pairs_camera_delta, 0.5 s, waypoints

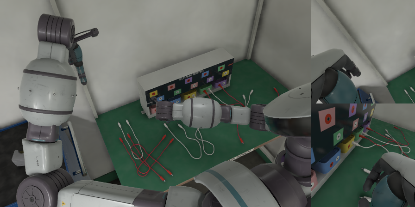R 103 88 1454, -13 50 86, 87 -35 34, 8, tips 24 38 133, 26 78 135, 9 55 92. L -281 -126 952, 8 68 73, 43 63 -64, 84, tips 22 14 152, 22 -126 154, 8 -55 93. Base. Camera 1190, -8 -68 -73

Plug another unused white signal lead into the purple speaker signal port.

R: position x=-27 y=+43 z=+14 rotation rx=+1.0 ry=+0.4 rz=-1.9 grip=+1 thumb thumb_x=+0 thumb_y=-1 thumb_z=+0 index index_x=+0 index_y=+0 index_z=+0 middle middle_x=+0 middle_y=+0 middle_z=+0 | L: position x=+1 y=+0 z=+0 thumb thumb_x=+0 thumb_y=+0 thumb_z=+0 index index_x=+0 index_y=-4 index_z=-2 middle middle_x=+0 middle_y=+1 middle_z=+0 | base forward=+0 left=+0 turn_left=+0.0
